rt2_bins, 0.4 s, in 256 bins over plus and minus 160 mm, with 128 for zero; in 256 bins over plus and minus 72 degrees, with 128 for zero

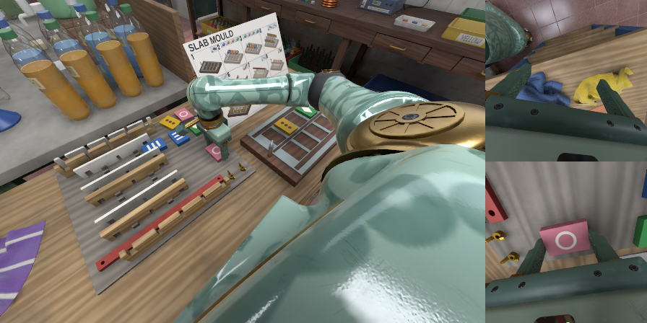R 458 -284 848, 0 -1 -100, 100 -9 0, 70. L 205 578 1012, 1 0 -100, 58 82 1, 110. Base. Head -48 54. Camera 136 -54 1312, 39 -44 -81, -74 -67 0

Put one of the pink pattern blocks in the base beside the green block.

0 124 118 151 129 128 128 121 128 128 128 128 128 128 0 128 128 128 128 128
